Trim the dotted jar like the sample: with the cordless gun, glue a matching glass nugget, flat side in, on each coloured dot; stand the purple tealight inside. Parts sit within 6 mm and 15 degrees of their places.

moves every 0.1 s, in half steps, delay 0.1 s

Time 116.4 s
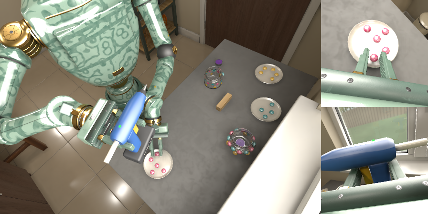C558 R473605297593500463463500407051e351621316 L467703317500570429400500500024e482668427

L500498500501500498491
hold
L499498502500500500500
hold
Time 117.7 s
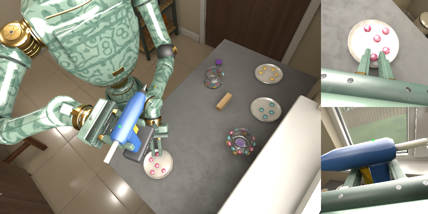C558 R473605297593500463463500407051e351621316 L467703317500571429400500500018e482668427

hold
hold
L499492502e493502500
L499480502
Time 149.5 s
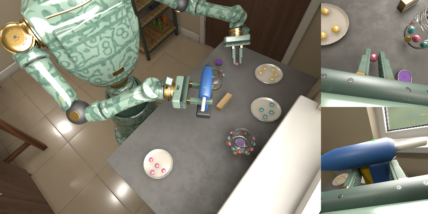C558 R523648350598500481481500402050e399654346 L565696426499570429400503504018e502656500

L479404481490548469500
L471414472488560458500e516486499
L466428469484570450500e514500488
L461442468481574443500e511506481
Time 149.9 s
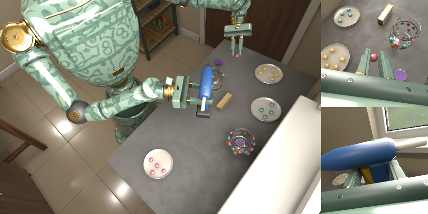C558 R523648350598500480480500402050e398654347 L560678421490567426413530538018e506651503

L459450464481574440500e510508478
L457454463479574439500e511510474
L458458466479574439500e512510472
L458458466479572436500e512508469
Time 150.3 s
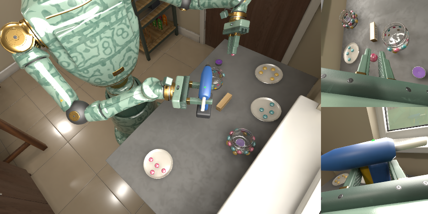C558 R523648350598500480480500402050e399654346 L552668414478563426465566567018e508652498

L458458466477570435500e512508469
L460456467477570435500e514508466
L461456465477570435500e515508464
L461458465475568434500e515506461
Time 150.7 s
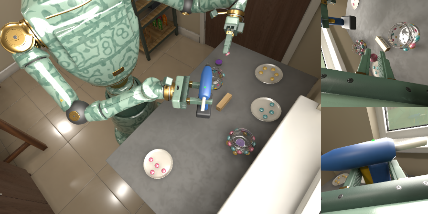C558 R523648350598500480480500402050e399654346 L543659407470564429534576555018e510654491

L461458465475566434500e513506460
L462458466475566434500e514504459
L462458466475566434500e514502456
L462458466476564432500e513502453
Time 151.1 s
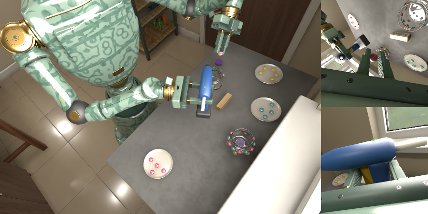C558 R523648350598500480480500402050e399654346 L535650399468567433585552512018e513655483

L462460466477560435500e513502450
L466466464480552445500e513502450
L470474462485540458500e509500452
L476484461491524474500
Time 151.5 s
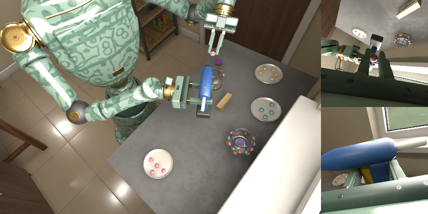C558 R523648350598500480480500402050e399654346 L528643392471570435594510468018e516656472

L481490465495512487500
L484496474
L491498484
L496498492
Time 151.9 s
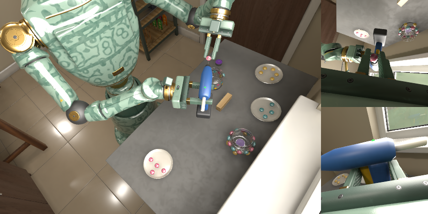C558 R523648350598500480480500402050e398654347 L524642385472571435592500460018e517656465

hold
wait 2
L500500503
R499498502500500500490
R499498502500500500490 L502500501
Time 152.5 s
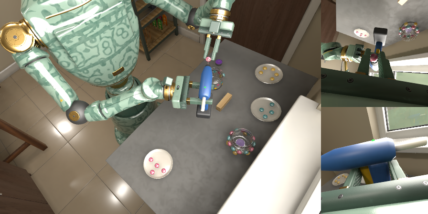C558 R523648350598500480480500402050e398654347 L524641384472571435592500460018e517656464

R500496500500500500490
R500496500500500500490
R497498500500500500490 L499498502
hold
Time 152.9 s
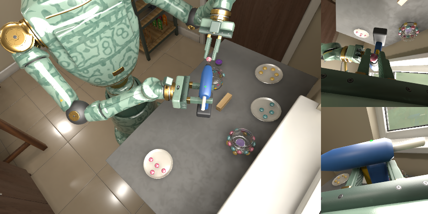C558 R523648350598500480480500402045e399654346 L524642384472571435592500460018e517656464

hold
hold
R500498500501500498510 L501500508
R499498502501500498505 L503502517500498500500
L506514533500492507500e482516526
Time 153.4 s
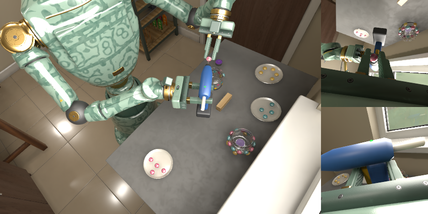C558 R523648350598500481481500402044e398654346 L524642385472571435592500460018e517656465

R499496502 L507530546500484517500
L505554559502472528500
L504572571502464536500e418550562
L501580576502460543500e402554556
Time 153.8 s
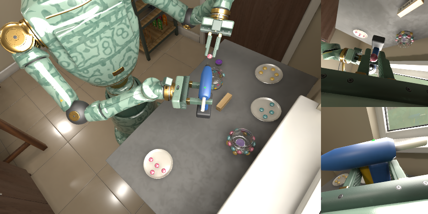C558 R523648350598500481481500402051e398654347 L526648394472568432595511472018e509661474

L499586578501458547500e397546550
L498590577503458548500e399534544
L499590575503460548500e404524536
L500584570503464548500e420514527
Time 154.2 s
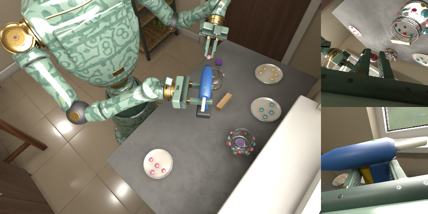C558 R523648350598500481481500402051e398655346 L527666410473558424590543500018e488671485

L498572562502468543500e439508521
L498552545501478530500e460504516
L498532528501486520500e477500508
L499516512
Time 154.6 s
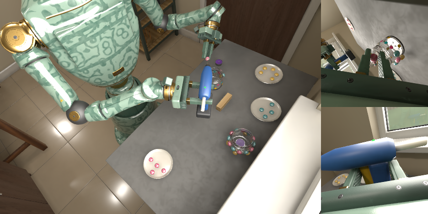C558 R523648350598500481481500402051e398655346 L527681423474551418571568520018e474673489

L499504504
hold
L500498500
hold
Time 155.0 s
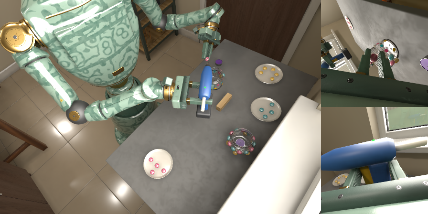C558 R523648350598500480480500402051e398654347 L527683425474550417568570522018e473673490

hold
L500510497
L502522494
L503540485
L504554481
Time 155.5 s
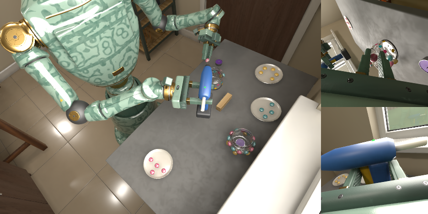C558 R523648350598500480480500402051e398654347 L527686424474550417568570521018e473674488

L504550476e496514456
L507536476500500500500e501512460
L508520479e506508470
L505508482
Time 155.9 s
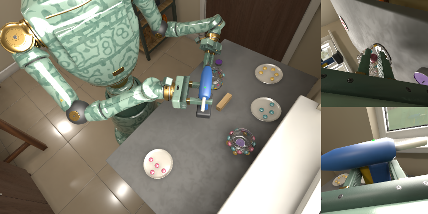C558 R523648350598500480480500402051e398655347 L528696419474550417568571521018e472676480

L504500488
L501498491
L502498494
L501498496
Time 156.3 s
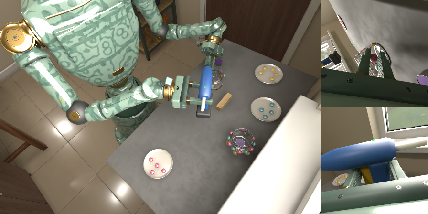C558 R523648350598500480480500402051e398655347 L530697416474550417567571521018e473677478

L501498496
L501498496500500500510
L500498497500500500506
hold
